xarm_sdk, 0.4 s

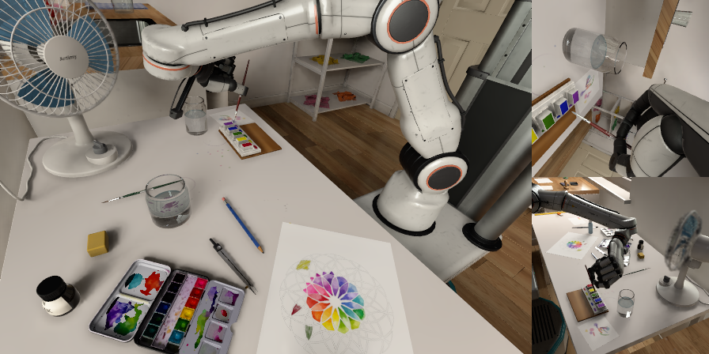R 369 -428 149, -89 1 -45, 3 -100 -8, 0, tips 24 56 155, 27 77 156, 9 64 89, -15 61 80, -31 57 75. Base. Camera 686 247 436, -41 -66 -63, -87 48 7
arm.set_servo_cartesian([369.0, -428.1, 149.2, -169.3, 62.9, 11.2])
arm.set_gripper_position(0)
arm.move_thumb(24.3, 55.9, 155.0)
arm.move_index(26.7, 76.9, 156.0)
arm.move_middle(9.4, 64.2, 88.9)
arm.move_ring(-14.7, 61.3, 79.9)
arm.move_little(-31.4, 56.5, 74.5)
base.move(0.0, 0.0, 0.0)

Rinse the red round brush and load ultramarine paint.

arm.set_servo_cartesian([367.0, -430.8, 139.8, -169.3, 63.3, 10.8])
arm.move_thumb(25.6, 61.1, 152.0)
arm.move_index(27.6, 71.8, 153.3)
arm.move_ring(-14.1, 61.3, 80.1)
arm.move_little(-30.6, 56.5, 74.9)
base.move(0.0, 0.1, 0.0)
